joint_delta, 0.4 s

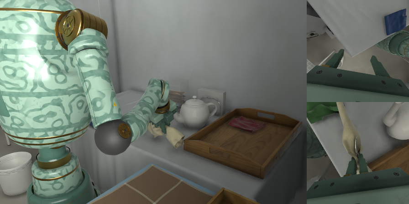R joints -15 34 0 131 62 -93 -31, 345 -283 81, 39 19 -90, 92 -18 36, 9. L joints -10 123 1 122 129 -68 6, 369 391 284, 1 0 -100, -71 -71 0, 81. Torso joints 346. Base. Camera -332 -884 495, 68 66 -31, 69 -72 -5

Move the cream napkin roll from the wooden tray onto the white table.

R495492497493481520487499
